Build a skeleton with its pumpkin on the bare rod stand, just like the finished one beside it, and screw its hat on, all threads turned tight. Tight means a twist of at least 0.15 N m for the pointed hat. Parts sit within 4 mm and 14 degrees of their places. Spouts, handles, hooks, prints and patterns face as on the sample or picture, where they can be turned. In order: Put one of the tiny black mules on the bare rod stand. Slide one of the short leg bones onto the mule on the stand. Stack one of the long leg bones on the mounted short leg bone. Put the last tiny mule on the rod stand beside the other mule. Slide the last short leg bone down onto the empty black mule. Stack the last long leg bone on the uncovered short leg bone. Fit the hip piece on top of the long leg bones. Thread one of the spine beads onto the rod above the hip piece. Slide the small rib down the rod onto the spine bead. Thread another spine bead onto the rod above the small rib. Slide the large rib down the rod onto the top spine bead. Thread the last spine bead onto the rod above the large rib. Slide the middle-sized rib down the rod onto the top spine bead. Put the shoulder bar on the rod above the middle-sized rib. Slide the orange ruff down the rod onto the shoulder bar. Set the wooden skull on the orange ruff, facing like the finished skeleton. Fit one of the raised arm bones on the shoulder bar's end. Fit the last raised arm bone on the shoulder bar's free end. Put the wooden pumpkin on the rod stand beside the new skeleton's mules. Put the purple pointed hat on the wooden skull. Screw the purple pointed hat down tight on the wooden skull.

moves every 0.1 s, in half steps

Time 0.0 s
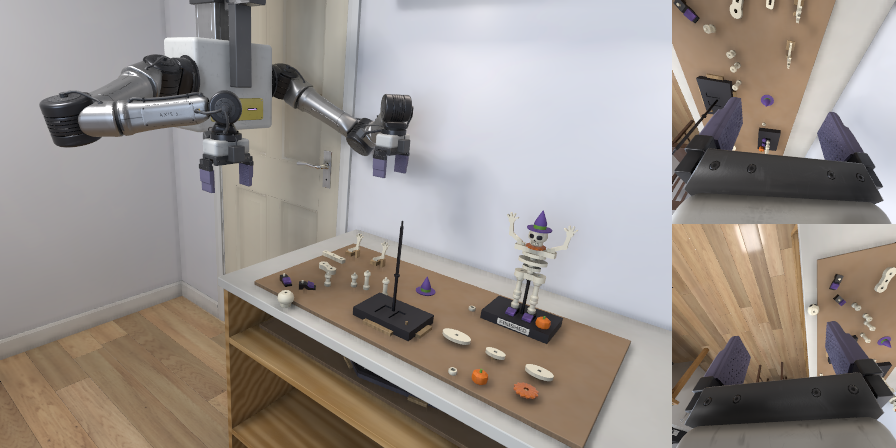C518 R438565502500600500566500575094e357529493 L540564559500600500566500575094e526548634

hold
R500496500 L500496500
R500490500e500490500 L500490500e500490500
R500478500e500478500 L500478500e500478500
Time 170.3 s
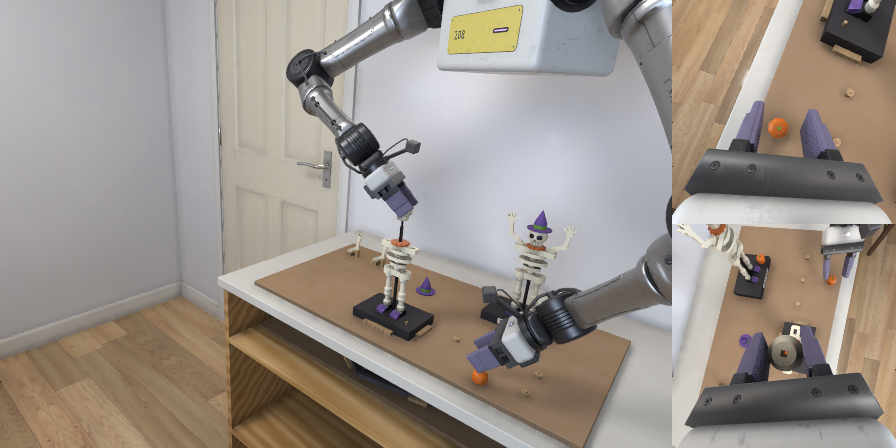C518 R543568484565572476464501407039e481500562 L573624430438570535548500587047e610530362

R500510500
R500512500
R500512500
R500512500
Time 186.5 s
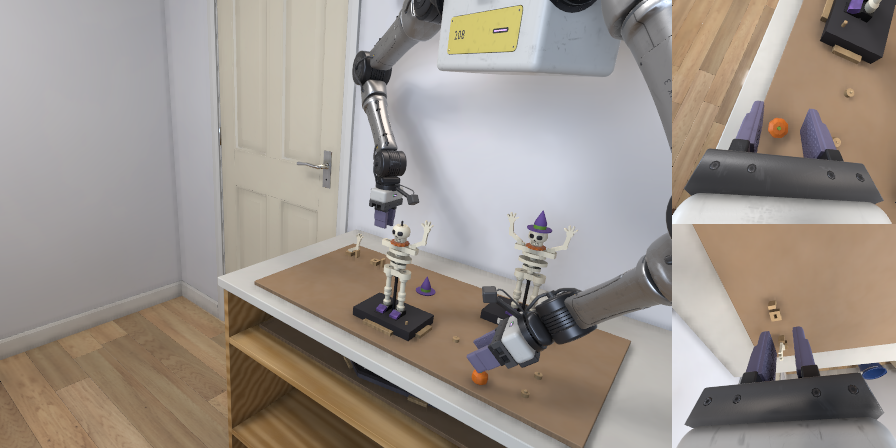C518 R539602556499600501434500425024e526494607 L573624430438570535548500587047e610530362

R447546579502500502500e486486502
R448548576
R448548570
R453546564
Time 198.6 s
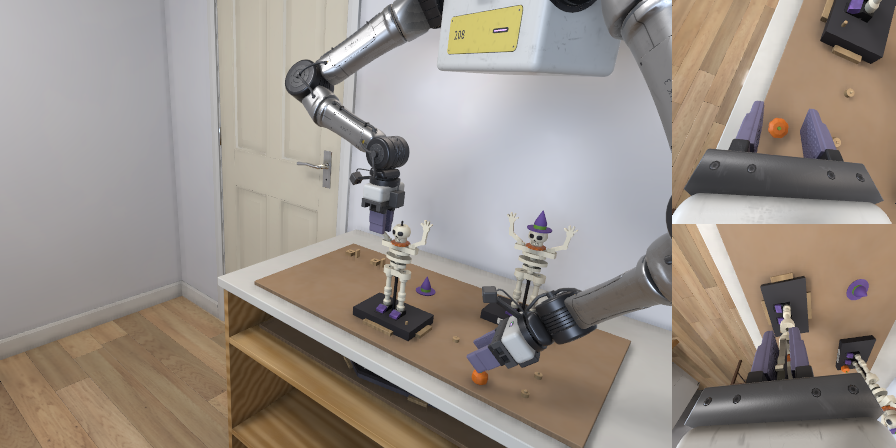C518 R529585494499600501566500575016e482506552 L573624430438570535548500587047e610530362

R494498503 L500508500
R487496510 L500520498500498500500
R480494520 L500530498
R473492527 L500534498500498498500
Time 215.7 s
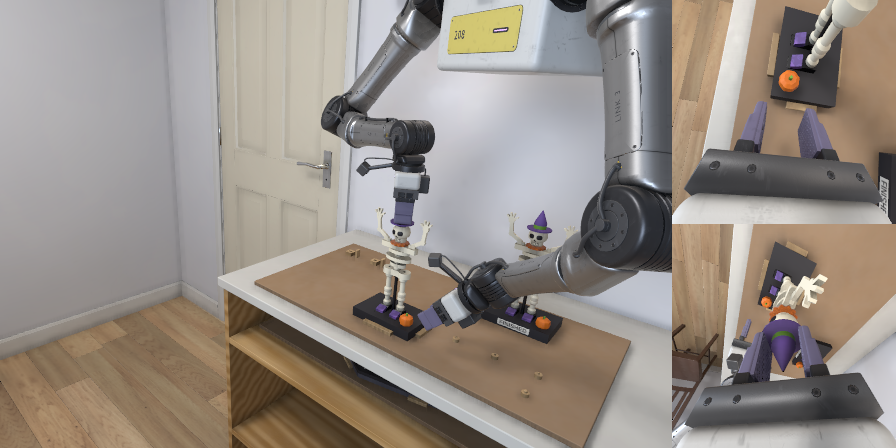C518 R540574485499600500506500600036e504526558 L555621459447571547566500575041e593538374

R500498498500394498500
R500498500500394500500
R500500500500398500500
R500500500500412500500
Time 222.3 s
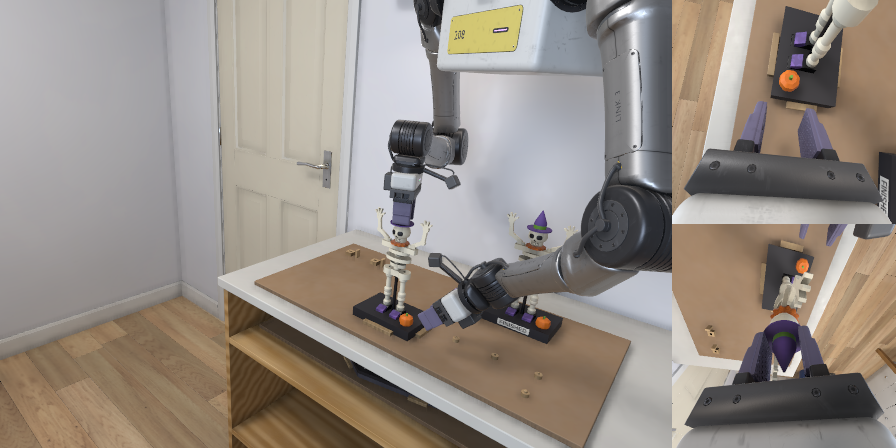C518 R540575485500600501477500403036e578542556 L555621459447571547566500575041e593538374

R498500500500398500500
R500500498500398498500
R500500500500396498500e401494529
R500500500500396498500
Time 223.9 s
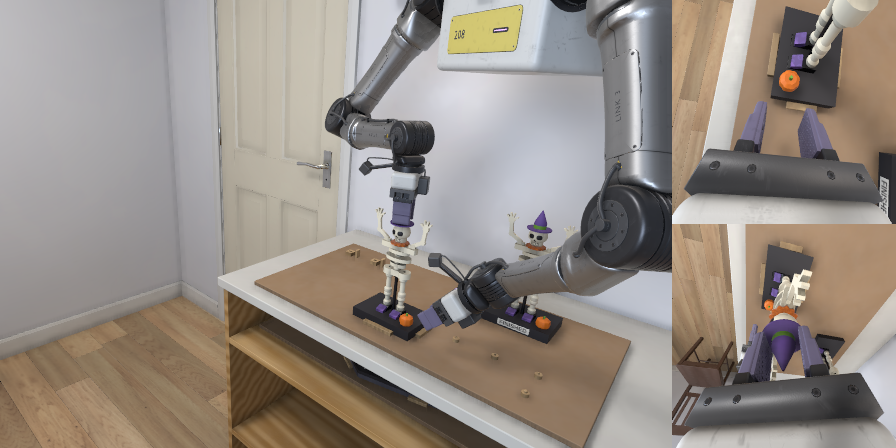C518 R540575485499600500532500595036e508528560 L555621459447571547566500575041e593538374

R500500498500396498500
R500500498500398498500
R500500500500398500500
R500500500500400500500
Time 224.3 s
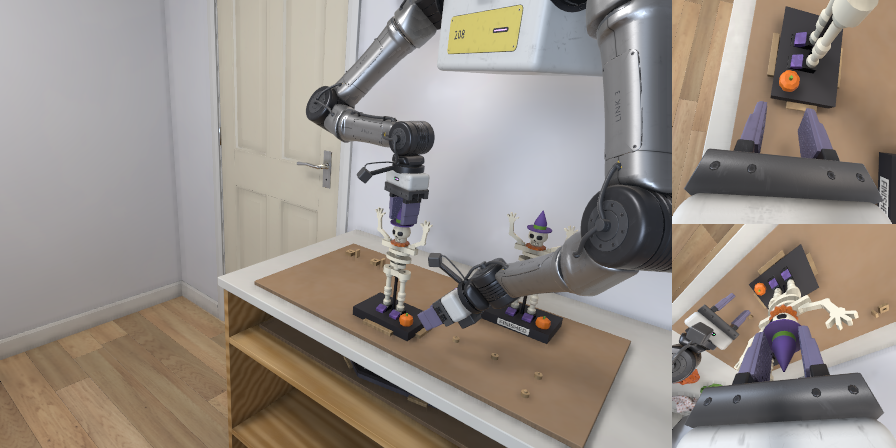C518 R540575485500600500456500590036e496522553 L555621459447571547566500575041e593538374

R500500500500412500500
R500500500500432500500
R500498500502464500500
hold
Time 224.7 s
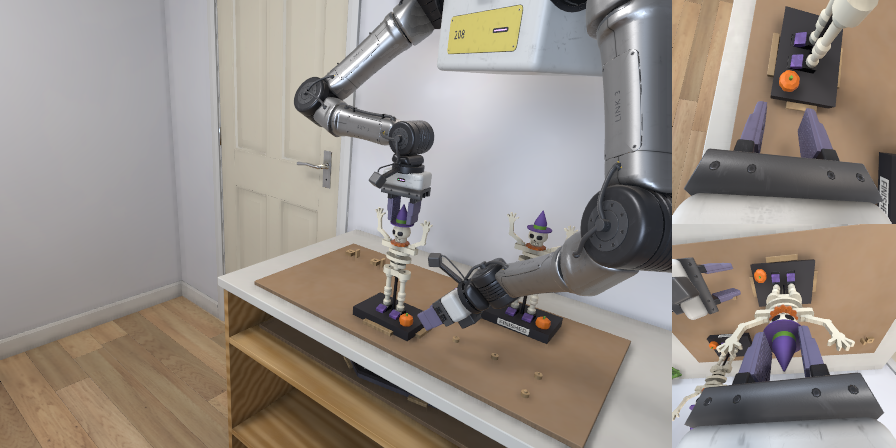C518 R540574484500600500418500557036e488516547 L555621459447571547566500575041e593538374

R500500500
R500502502500500500500
hold
R500500500500500500485
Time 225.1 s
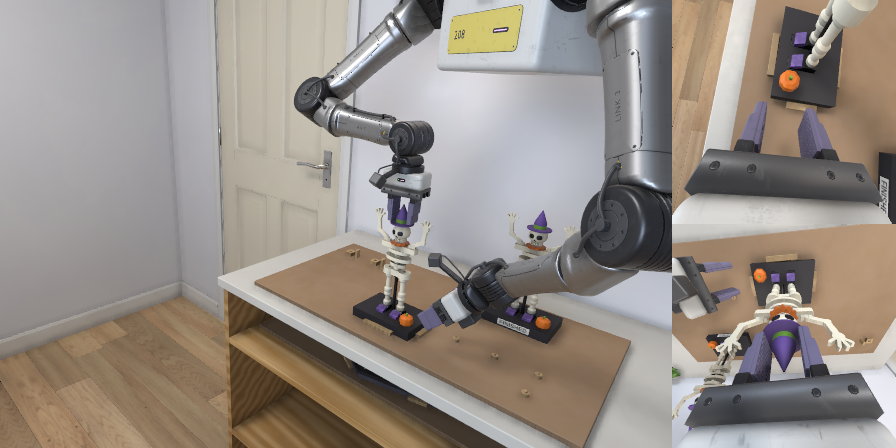C518 R540575485500600500418500557036e488516547 L555621459447571547566499575041e593538374

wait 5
R500500500500500500492
hold
hold
hold
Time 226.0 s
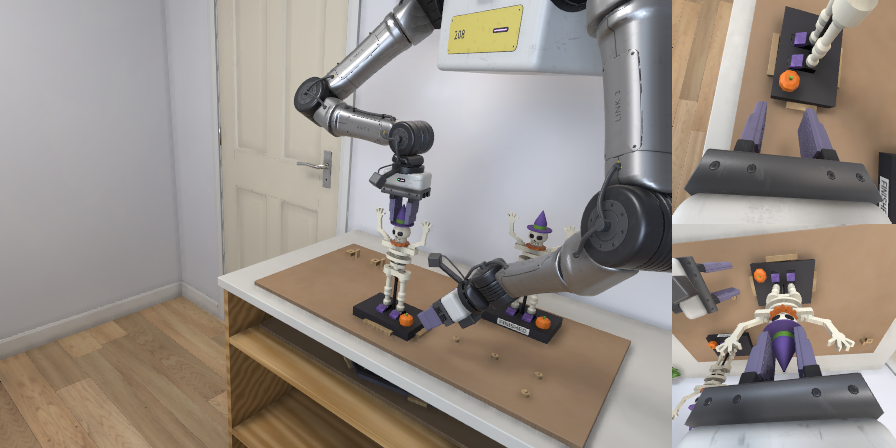C518 R540575485500600500418500557026e488516546 L555621459447571547566499575041e593538374

R500500500500504500500
R500500500500526500500
R500500500498552500500
R500500500498578500500
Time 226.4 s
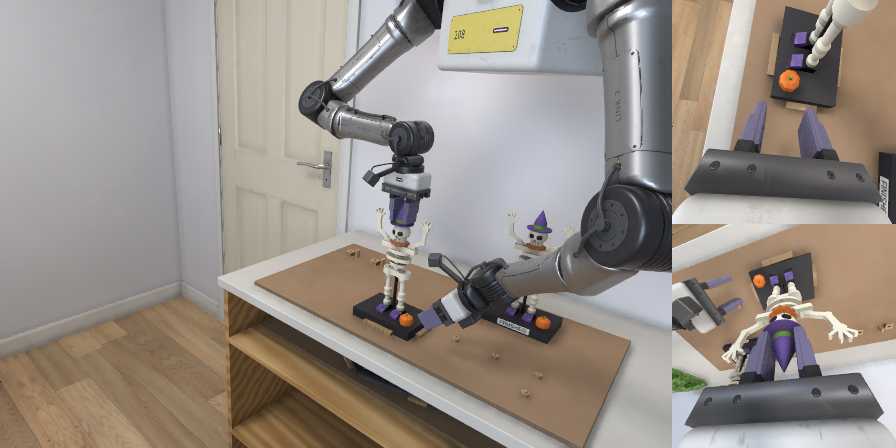C518 R540575485500600500437500577026e491518549 L555621459447571547566499575041e593538374

R500500500500596500500
R500500500500604500500
R500500500500604500500
R500500500500604500500
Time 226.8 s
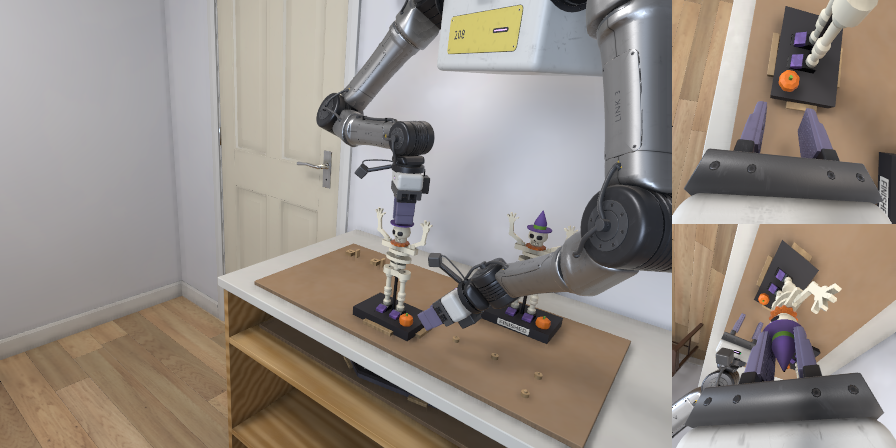C518 R540575485500600500509500600026e502526557 L555621459447571547566499575041e593538374

R500500500500604500500
R500500500500604500500
R500500500500604500500
R500500500500604500500
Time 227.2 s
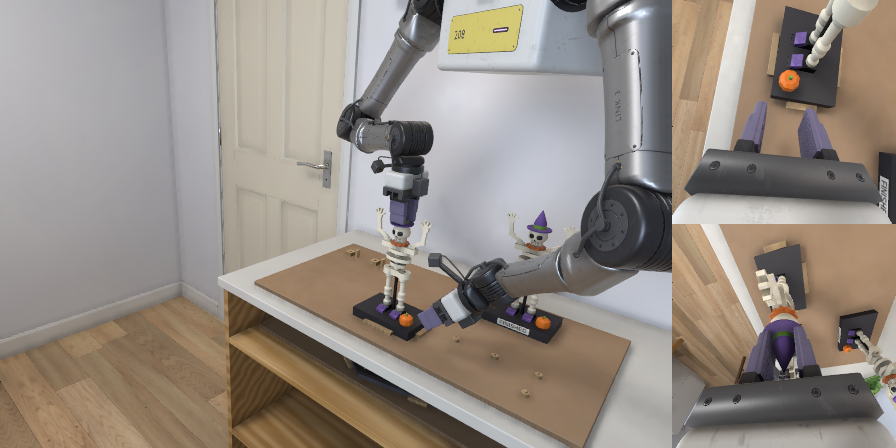C518 R540575484500600500577500564026e516532562 L555621459447571547566499575041e593538374

R500500500500604500500
R500500500500604500500
R500500500500602500500
R500500500500604500500
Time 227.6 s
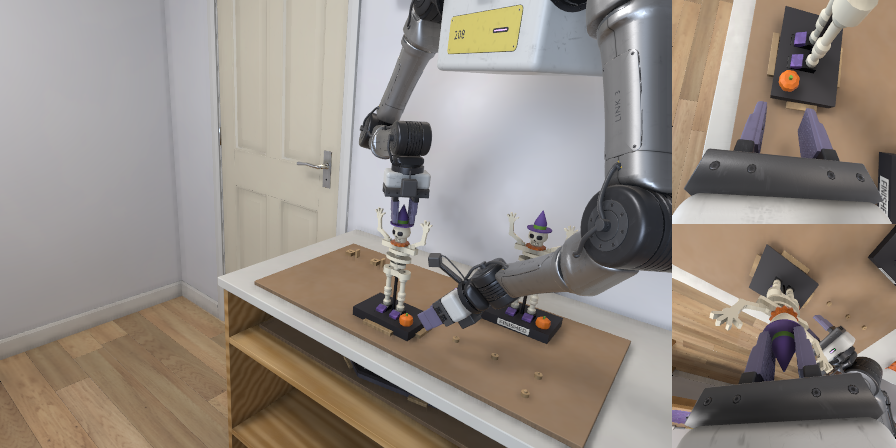C518 R540575484500600500600500491026e531537565 L555621459447571547566499575041e593538374

R500500500500604500500e573518502
R500500500500604500500
R500500500500604500500
R500500500500604500500
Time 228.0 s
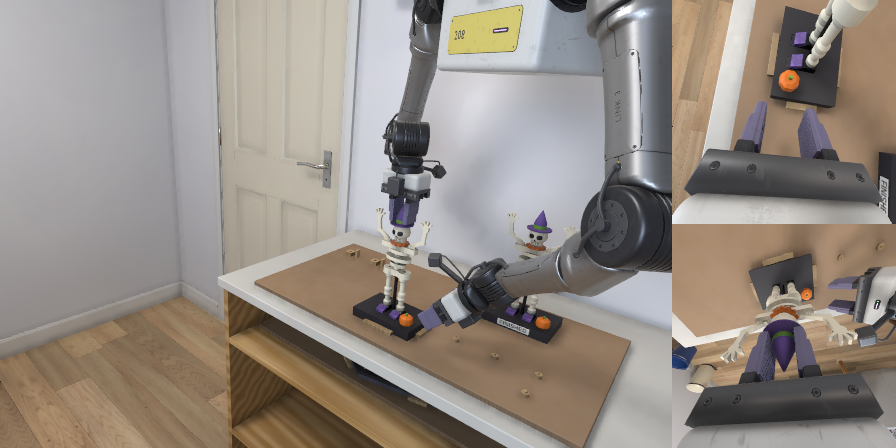C518 R540575484500600500571500430026e549540565 L555621459447571547566499575041e593538374

R500500500500604500500
R500500500500602500500
R500500500500602500500e589502470
R500500500500604500500
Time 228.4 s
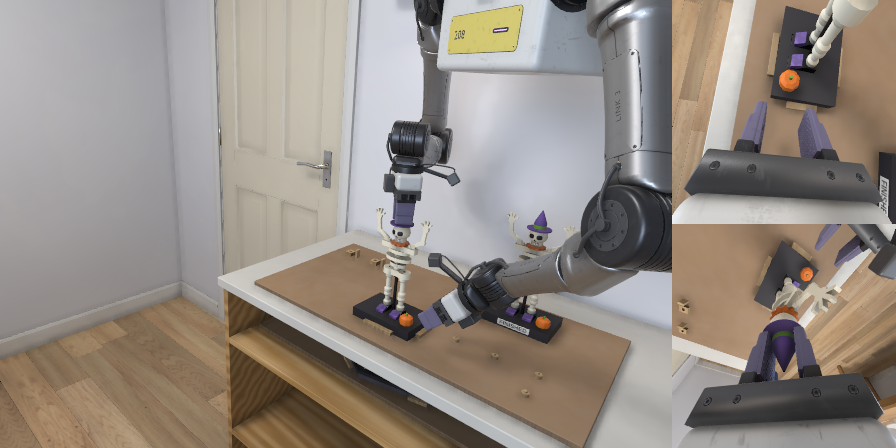C518 R540575484500600500501500400026e569542560 L555621459447571547566499575041e593538374

R500500500500604500500
R500500500502604500500e591492447
R500500500502604500500
R500500500500602500500
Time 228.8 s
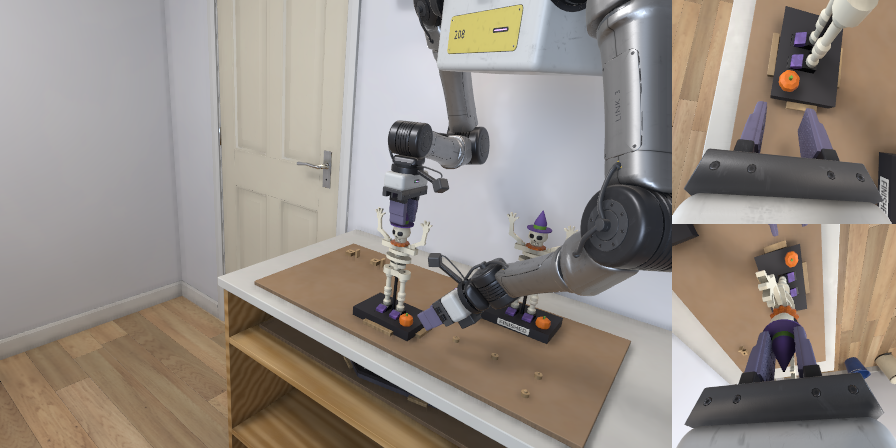C518 R540575484500600500423500437026e589540549 L555621459447571547566499575041e593538374

R502500500500600500500e581478430
R502500500500586500500
R500500500500566500510
R500500500502536500500
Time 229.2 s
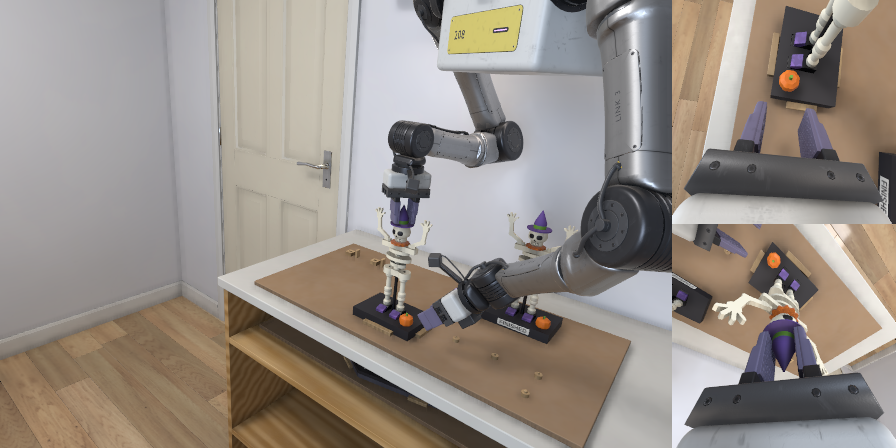C518 R540575485500600500401500486026e604535535 L555621459447571547566499575041e593538374

R500500500500512500500
hold
hold
hold
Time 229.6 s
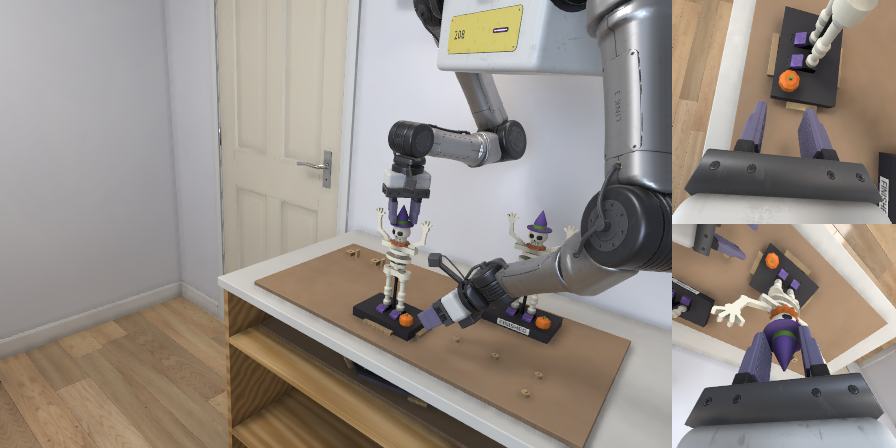C518 R540575485500600500400500492036e605534533 L555621459447571547566499575041e593538374

hold
hold
R500500500500496500500
R500500500500474500500
R500500500500448500500e459518545
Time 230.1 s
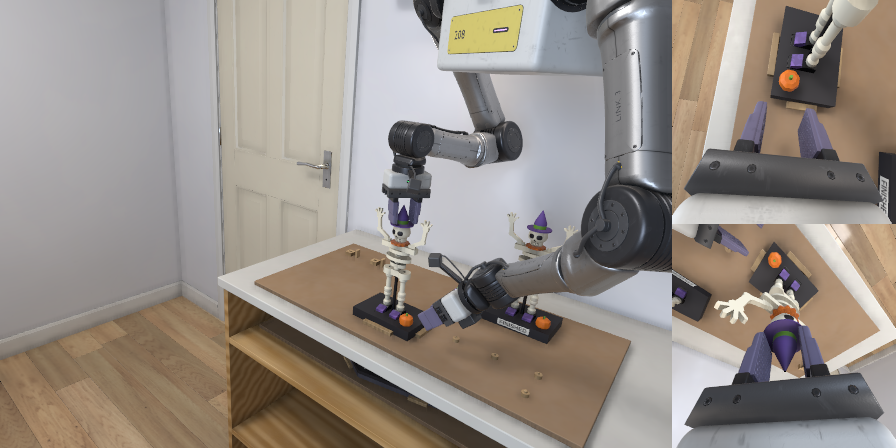C518 R540575484500600500402500478036e604535535 L555621459447571547566499575041e593538374

R498500500500424500500
R500500500500408500500e424524571
R500500500500400500500
R500500500500398500500
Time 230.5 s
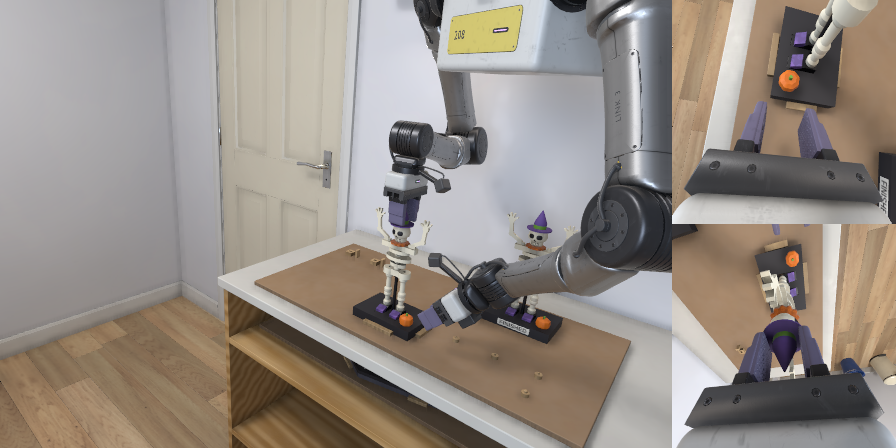C518 R540575485500600500439500421036e588540550 L555621459447571547566500575041e593538374

R500500500500398500500e406512555
R500500500500400498500
R498500500500400498500
R500500498500400500500
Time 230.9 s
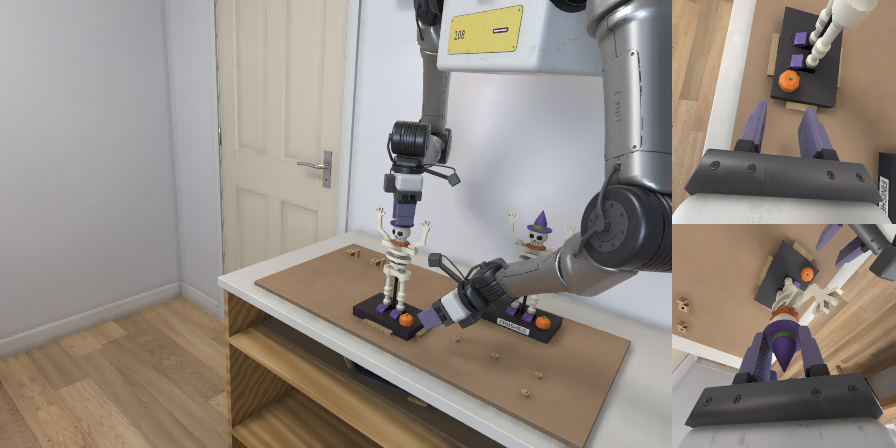C518 R540575484500600500511500401036e568542560 L555621459447571547566500575041e593538374

R500500500500400500500e405494529
R500500500500400498500
R498500500500400498500
R500500500500400500500
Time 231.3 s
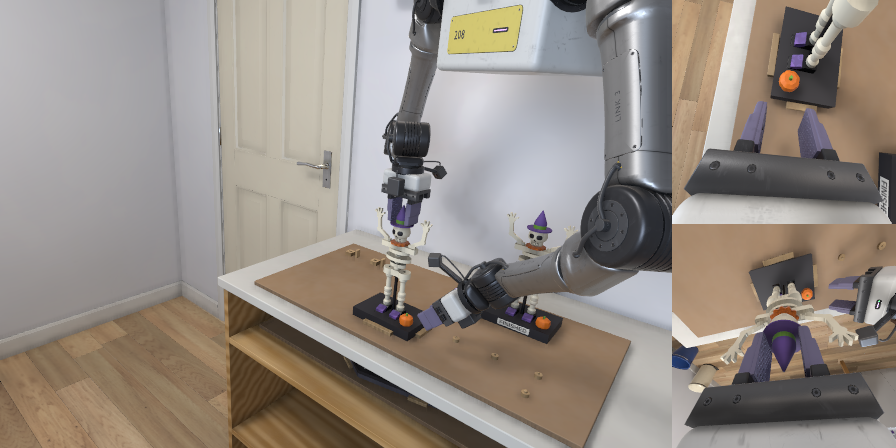C518 R540575485500600500577500436036e548540565 L555621459447571547566500575041e593538374

R500500500500398500500
R500500500500398498500
R500500498500400498500
R500500500500400500500
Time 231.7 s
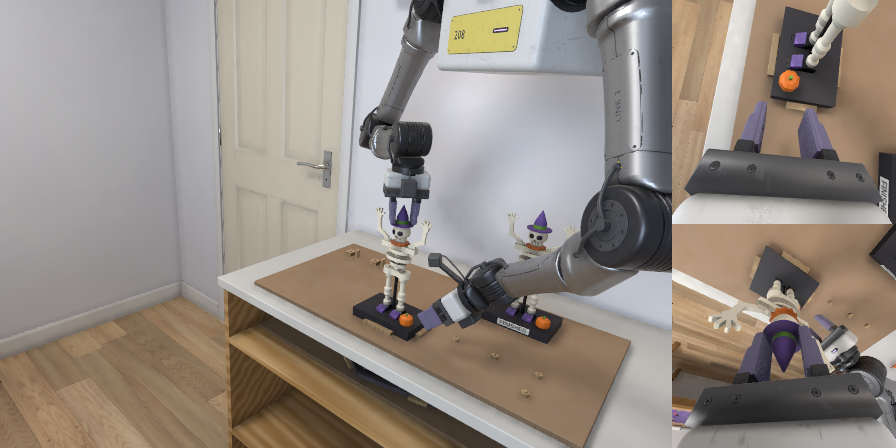C518 R540575484500600500600500507036e531537565 L555621459447571547566500575041e593538374

R500500500500400500500
R500500500500400500500
R500500498500400498500
R500498500500398498500
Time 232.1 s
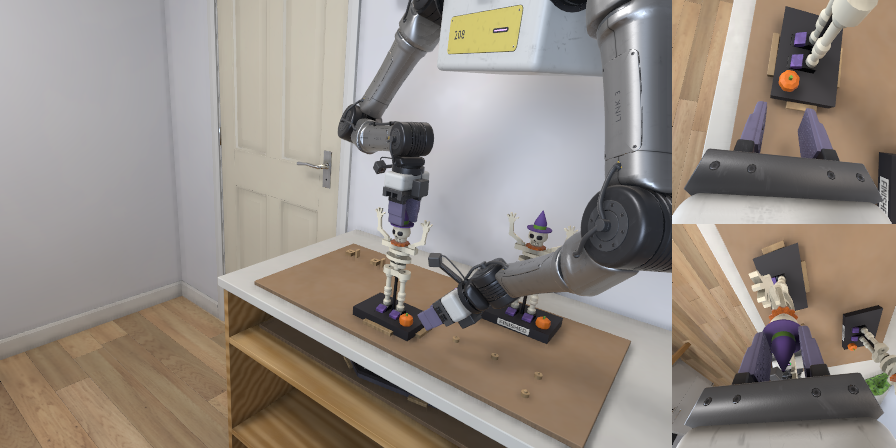C518 R540575485500600500574500567036e517532563 L555621459447571547566500575041e593538374

R500498500500398500500
R500500500500400500500
R500500498500400500500
R500500500500400500500
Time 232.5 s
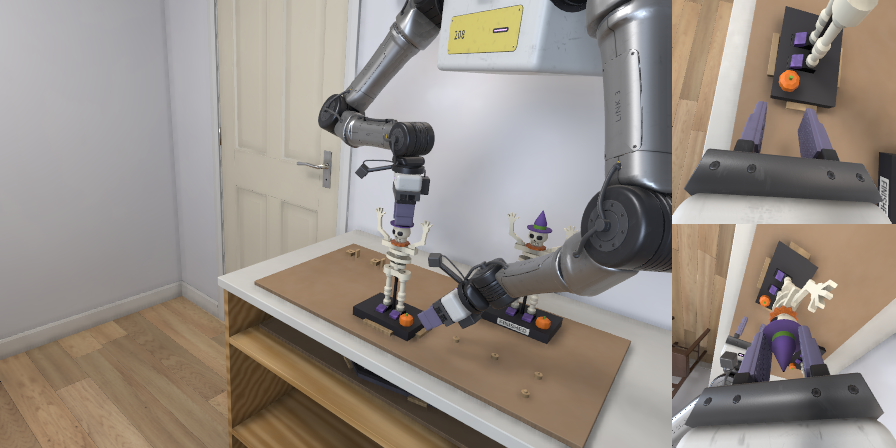C518 R540575485500600500506500600036e504526558 L555621459447571547566500575041e593538374

R500500500500400498500
R500500500500402498500
R498500500500416500500
R500498500500434500500
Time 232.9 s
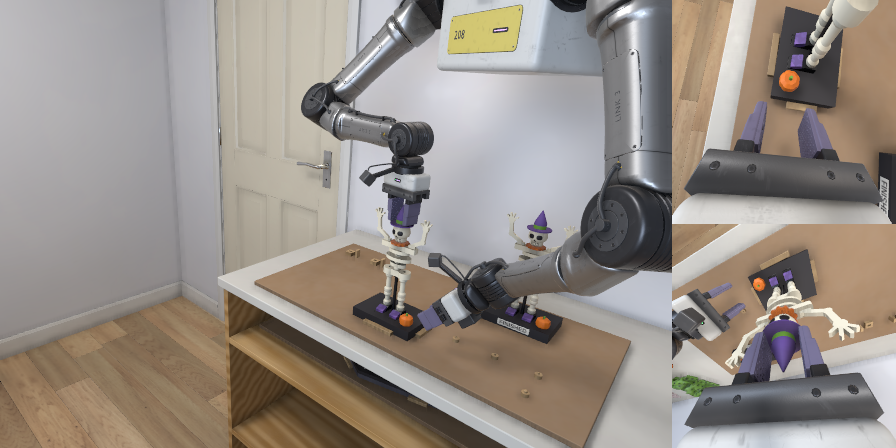C518 R540575485500600500435500576036e493520551 L555621459447571547566500575041e593538374

R502498500500464500500
R500500500500488500500
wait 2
R500500500500502500484
hold
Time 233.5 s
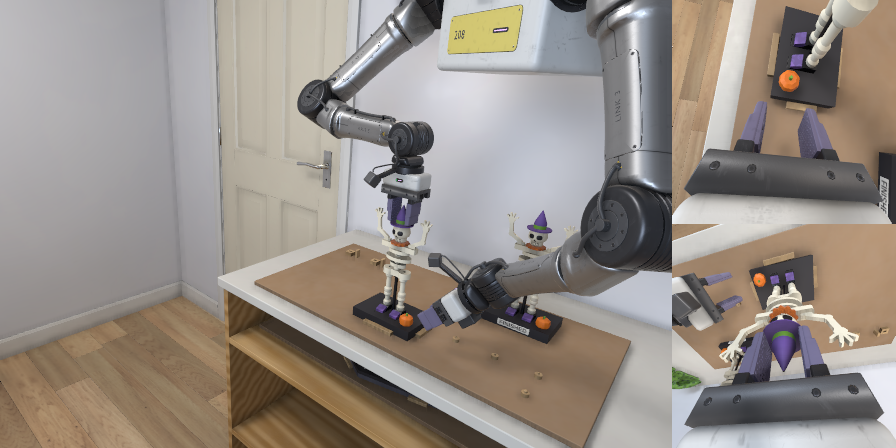C518 R540575485500600500428500569036e490518549 L555621459447571547566499575041e593538374

hold
hold
hold
hold
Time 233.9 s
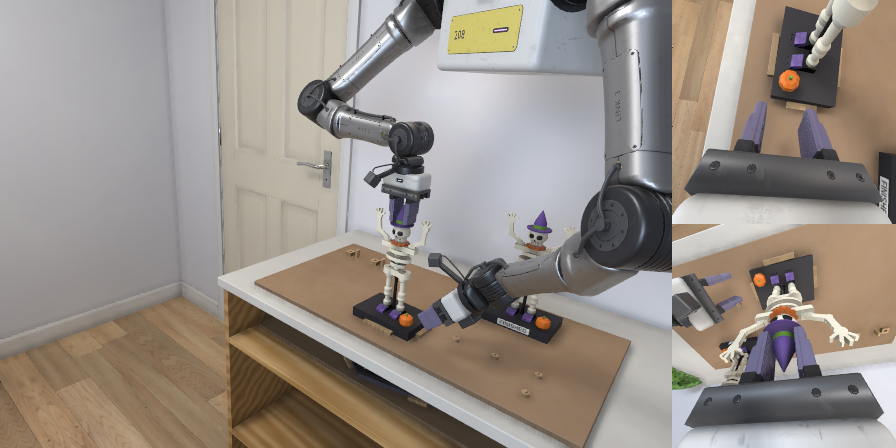C518 R540575485500600500428500569026e490518549 L555621459447571547566500575041e593538374

hold
hold
R500500500500500500493
R500500500500500500504
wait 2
R500500500500504500500
R500500500500524500500
R500500500500550500500
R500500500500576500500
